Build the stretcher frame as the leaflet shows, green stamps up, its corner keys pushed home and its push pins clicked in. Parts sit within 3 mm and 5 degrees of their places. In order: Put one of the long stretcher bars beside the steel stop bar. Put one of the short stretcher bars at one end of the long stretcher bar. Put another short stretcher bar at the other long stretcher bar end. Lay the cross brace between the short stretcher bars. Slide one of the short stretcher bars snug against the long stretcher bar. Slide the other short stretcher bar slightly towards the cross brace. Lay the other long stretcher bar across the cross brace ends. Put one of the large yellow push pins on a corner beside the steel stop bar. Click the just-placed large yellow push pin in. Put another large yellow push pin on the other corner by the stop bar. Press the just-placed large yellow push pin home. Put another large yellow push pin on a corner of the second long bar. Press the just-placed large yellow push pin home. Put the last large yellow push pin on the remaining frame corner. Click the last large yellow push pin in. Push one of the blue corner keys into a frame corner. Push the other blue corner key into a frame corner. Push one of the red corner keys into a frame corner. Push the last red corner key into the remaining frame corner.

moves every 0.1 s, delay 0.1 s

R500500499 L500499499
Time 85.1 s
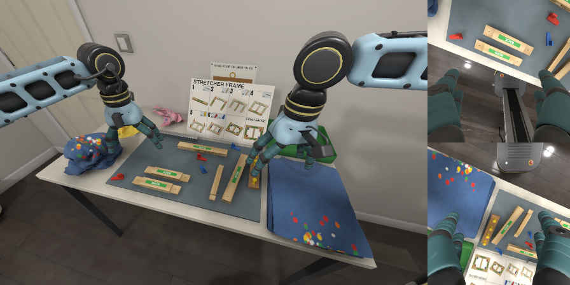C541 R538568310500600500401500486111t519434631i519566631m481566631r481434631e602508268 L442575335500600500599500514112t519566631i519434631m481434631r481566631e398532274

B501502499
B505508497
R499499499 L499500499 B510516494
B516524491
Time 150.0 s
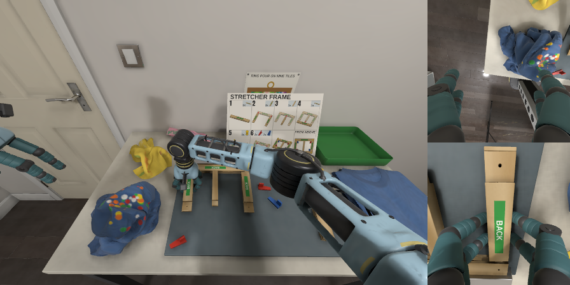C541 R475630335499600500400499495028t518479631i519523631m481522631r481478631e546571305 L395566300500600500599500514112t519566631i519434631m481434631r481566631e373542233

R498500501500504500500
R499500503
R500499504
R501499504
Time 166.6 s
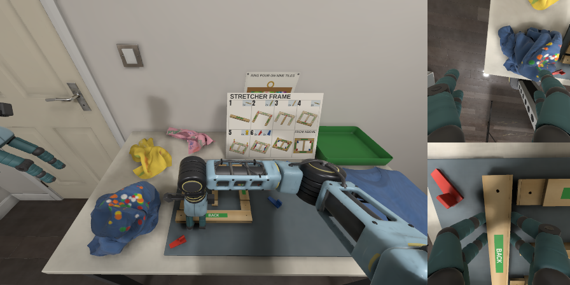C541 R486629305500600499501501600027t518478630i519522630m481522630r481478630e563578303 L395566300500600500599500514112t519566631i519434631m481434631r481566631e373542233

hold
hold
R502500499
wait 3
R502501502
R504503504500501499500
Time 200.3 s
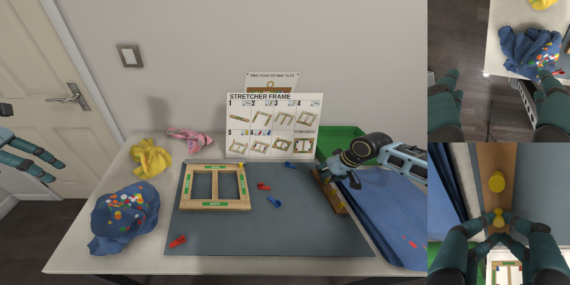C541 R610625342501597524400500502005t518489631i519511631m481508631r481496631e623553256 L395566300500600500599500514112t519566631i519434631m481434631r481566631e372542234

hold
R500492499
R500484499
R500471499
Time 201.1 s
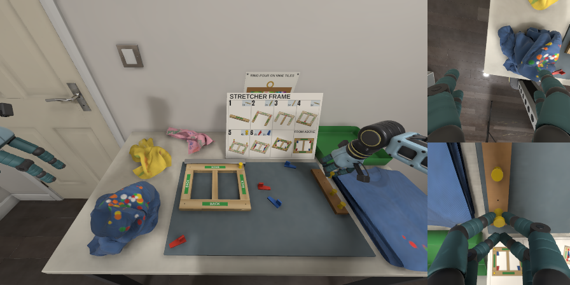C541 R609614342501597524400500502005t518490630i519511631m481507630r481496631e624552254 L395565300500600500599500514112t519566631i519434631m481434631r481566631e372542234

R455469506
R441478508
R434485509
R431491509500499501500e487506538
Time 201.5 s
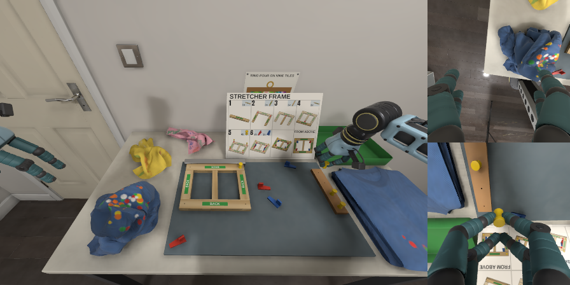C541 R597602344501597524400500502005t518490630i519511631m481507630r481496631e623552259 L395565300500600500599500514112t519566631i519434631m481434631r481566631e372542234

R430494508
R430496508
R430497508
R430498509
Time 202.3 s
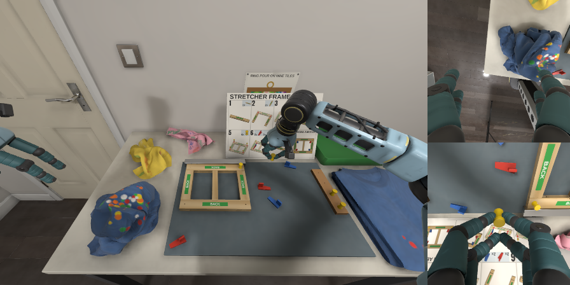C541 R550600351500597524400500501005t518490630i519511631m481507630r481496631e606558287 L395566300500600500599500514112t519566631i519434631m481434631r481566631e373542233

R431499508e451500535
R431499508e447499532
R431499508e444499528
R430500509501499501500e441498524
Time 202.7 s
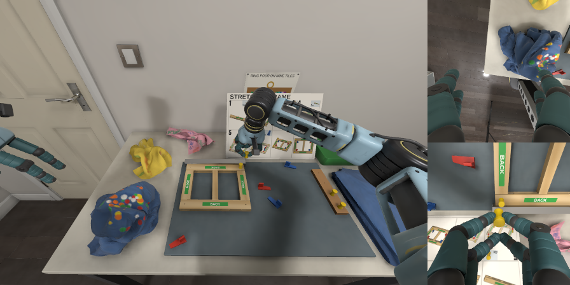C541 R527600354501597523400501500005t518490630i519511631m481507630r481496631e590558299 L395566300500600500599500514112t519566631i519434631m481434631r481566631e373542233

R430500509
R431501509
R431502509
R432504508
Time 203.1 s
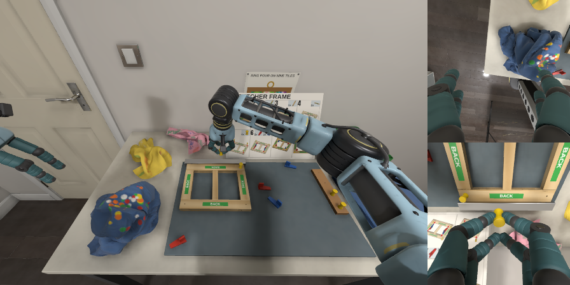C541 R503600357500597523400501500005t518490630i519511631m481507630r481496631e569557307 L395566300500600500599500514112t519566631i519434631m481434631r481566631e373542233

R434508508
R442515507
R454523506
R472533504
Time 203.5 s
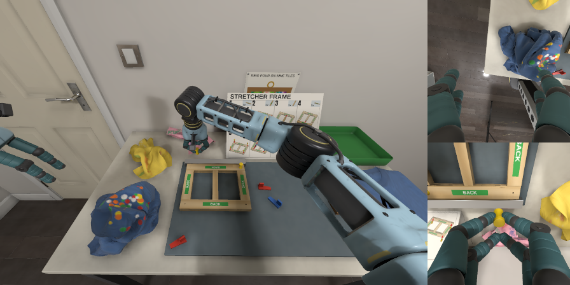C541 R481603360500597523400501500005t518490630i519511631m481507630r481496631e546557307 L395566300500600500599500514112t519566631i519434631m481434631r481566631e373542233

R487540502501499501500
R497538501
R501531500
R502519499
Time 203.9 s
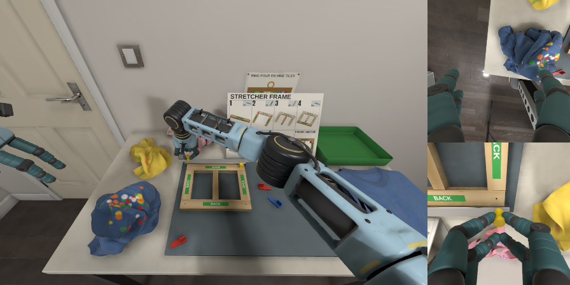C541 R473614362500597524400500499005t518490630i519511631m481507630r481496631e536561304 L395566300500600500599500514112t519566631i519434631m481434631r481566631e373542233

hold
hold
hold
hold
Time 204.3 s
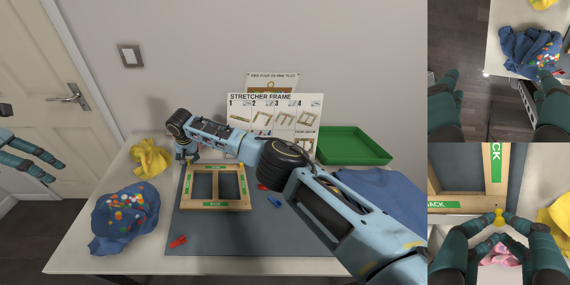C541 R473619362500597524400500499005t518490630i519511631m481507630r481496631e536564304 L395566300500600500599500514112t519566631i519434631m481434631r481566631e373542233

hold
hold
R502500499
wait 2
R504503498
R505506498500500501500
R505507498
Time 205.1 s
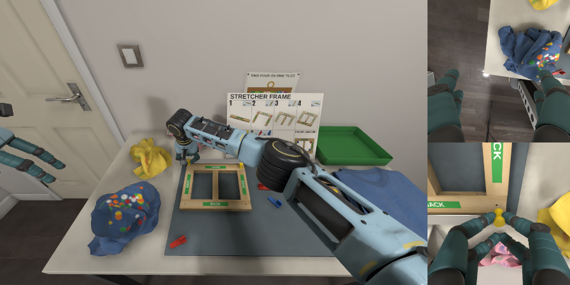C541 R474620362500597524400500499005t518490630i519511631m481507630r481496631e537564304 L395566300500600500599500514112t519566631i519434631m481434631r481566631e373542233

R503506499
R502505499
R501505498
hold
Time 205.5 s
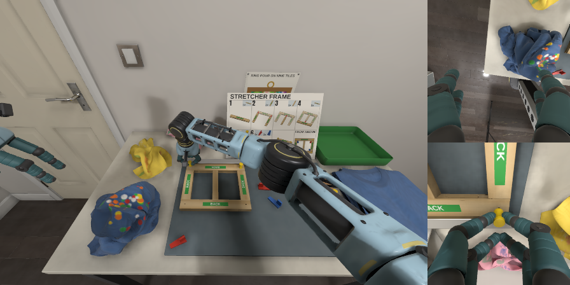C541 R474622361499597524400499499005t518490630i519511631m481507630r481496631e538565304 L395566300500600500599500514112t519566631i519434631m481434631r481566631e373542233

hold
hold
R502501500
hold
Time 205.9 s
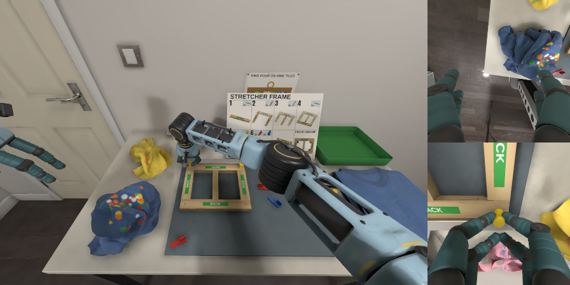C541 R474623361499597524400499499005t518490630i519511631m481507630r481496631e538566304 L395566300500600500599500514112t519566631i519434631m481434631r481566631e373542233

hold
R501503499t500513494i500480490m500480489r500520488
R501504499t500520489i500470481m500471480r500530479
R502505499t500521488i500469480m500470479r500531477
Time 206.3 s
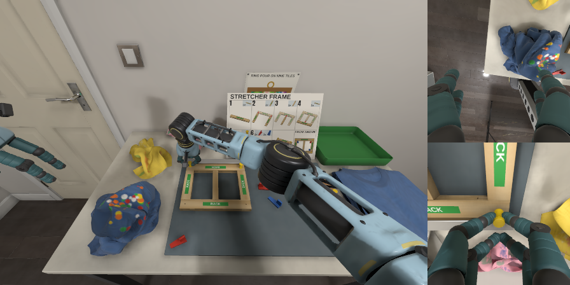C541 R474623361499597524400499499004t518490630i519511631m481507630r481496631e538566304 L395566300500600500599500514112t519566631i519434631m481434631r481566631e373542233

R502506500t500515492i500476486m500476485r500524484
R502504500t500505498i500491496m500492496r500508495e500498499
R502502500t500498501i500501500m500501500r500499500
R502501500t500496501i500503500m500503500r500497500
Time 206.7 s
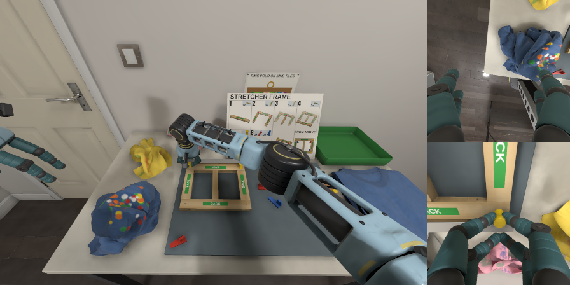C541 R474624362499597524400499499004t518491630i519511630m481507630r481496630e538566304 L395566300500600500599500514112t519566631i519434631m481434631r481566631e373542234

Rt500495500i500505500m500505500r500495500
R501499499t500491500i500507500m500508500r500488500
R501497498t500492501i500508501
R501492498t500497501i500503501m500505501
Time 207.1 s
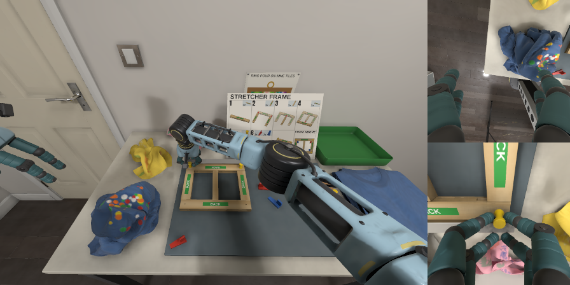C541 R475624361499597524400499499015t518485630i519516630m481512630r481490631e538565304 L395566300500600500599500514112t519566631i519434631m481434631r481566631e373542233

R501488498i500500501r500496500
R502482499t500502500i500498500m500502500
R502478499t500505500i500494500m500495500r500504500
R502481499t500505500i500494500
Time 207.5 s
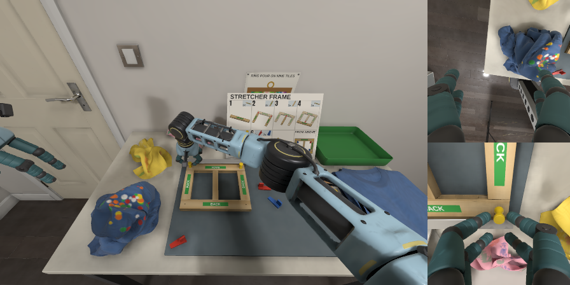C541 R475621361499597524400499499021t518481631i519519631m481517631r481483631e539564305 L395566300500600500599500514112t519566631i519434631m481434631r481566631e373542233

R501488499t500505500i500494500
R501494499t500505500i500494500m500495500r500504500
Rt500505500i500494500m500495500r500504500
Rt500505500i500494500m500495500r500504500
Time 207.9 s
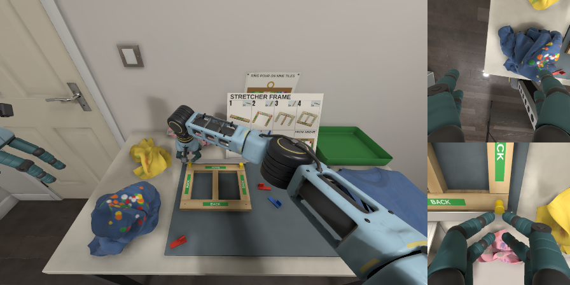C541 R475616361499597524400499499008t518488631i519512631m481512631r481487631e539562305 L395566300500600500599500514112t519566631i519434631m481434631r481566631e373542233

Rt500505500i500494500m500495500r500504500
Rt500505500m500495500r500504500
Rr500504500
R501501499t500502500i500497499m500499500r500501500
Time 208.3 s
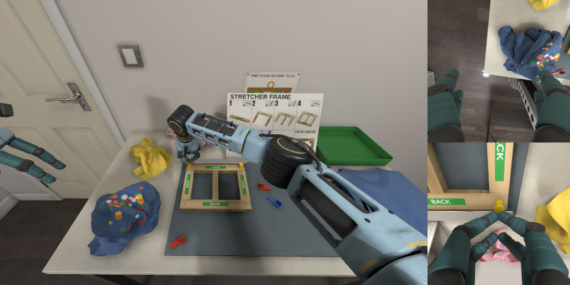C541 R475616361499597524400499499000t518493632i519507632m481506631r481491631e539562305 L395566300500600500599500514112t519566631i519434631m481434631r481566631e373542233

R501504498t500505498i500492497m500494498r500506498
R501506498501499500500
R501507499r500505498
R502508501
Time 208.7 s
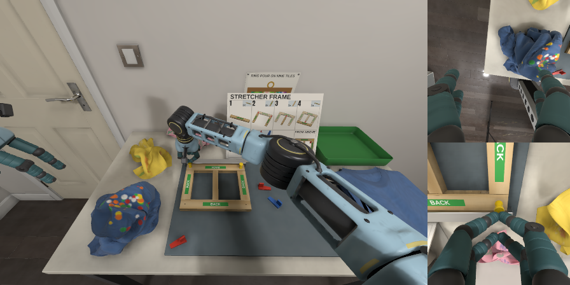C541 R474617361499597524400499498000t518494632i519506632m481505632r481492631e539563305 L395566300500600500599500514112t519566631i519434631m481434631r481566631e373542233

R503511502
R503511502t500504498i500494497m500495497
hold
R502508501i500495498
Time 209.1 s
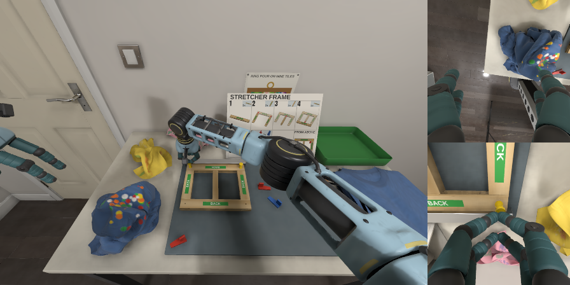C541 R475619362498597524400499498000t518493632i519505631m481505632r481492631e539563306 L395566300500600500599500514112t519566631i519434631m481434631r481566631e373542234

Rt500504498
Ri500496499
Rt500504498i500497499
Rt500504498
R502507501
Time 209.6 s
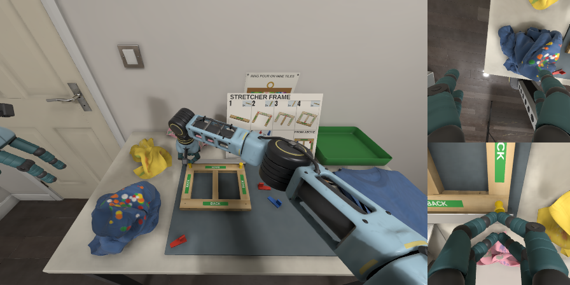C541 R474619362498597524400499498000t518493631i519504630m481505631r481493631e538564305 L395566300500600500599500514112t519566631i519434631m481434631r481566631e373542234

R502508501t500503498i500498499
R502509501
R502511501r500504498
Rt500511495i500488495m500485492r500515492
